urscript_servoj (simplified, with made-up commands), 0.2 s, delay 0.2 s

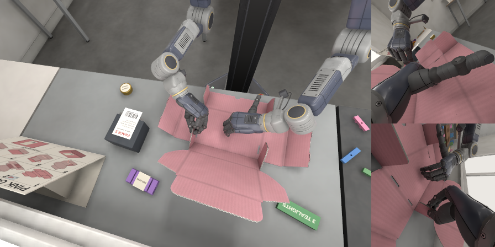R joints -1 7 8 92 44 -69 -116, 510 -125 77, 65 1 -76, -1 100 0, 0, tips 16 38 124, 27 50 125, 8 50 124, -10 41 58, -22 41 53. L joints 34 26 -64 70 75 -64 -84, 444 4 15, 7 -26 -96, 1 96 -26, 39, tips 122 -3 33, 19 -55 125, 4 -59 126, -12 -59 122, -26 -62 109. Torso joints 658. Base. Camera 713 -28 682, -34 -21 -92, -28 95 -11
right: servoj([-0.0215, 0.1155, 0.1326, 1.6054, 0.7714, -1.2103, -2.0271])
right: rq_move(255)
right: set_thumb([0.016, 0.038, 0.124])
right: set_index([0.027, 0.050, 0.125])
right: set_middle([0.008, 0.050, 0.124])
right: set_ring([-0.010, 0.041, 0.058])
right: set_little([-0.022, 0.041, 0.053])
left: servoj([0.5978, 0.4604, -1.1113, 1.2135, 1.3130, -1.1166, -1.4605])
left: rq_move(151)
left: set_thumb([0.122, -0.003, 0.033])
left: set_index([0.019, -0.055, 0.125])
left: set_middle([0.004, -0.059, 0.126])
left: set_ring([-0.012, -0.059, 0.122])
left: set_little([-0.026, -0.062, 0.109])
set_torso([0.658])
set_base([0.000, 0.000, 0.0000])

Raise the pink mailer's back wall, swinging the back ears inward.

right: servoj([-0.0229, -0.0608, 0.1327, 1.6473, 0.8675, -1.0699, -2.1874])
right: set_thumb([0.020, 0.067, 0.110])
right: set_index([0.019, 0.036, 0.118])
right: set_middle([0.004, 0.038, 0.117])
right: set_ring([-0.010, 0.041, 0.057])
right: set_little([-0.022, 0.042, 0.051])
left: servoj([0.5833, 0.4629, -1.1140, 1.1820, 1.2996, -1.0985, -1.4718])
left: rq_move(141)
left: set_thumb([0.122, -0.001, 0.031])
left: set_index([0.025, -0.062, 0.126])
left: set_little([-0.023, -0.062, 0.109])
set_torso([0.657])
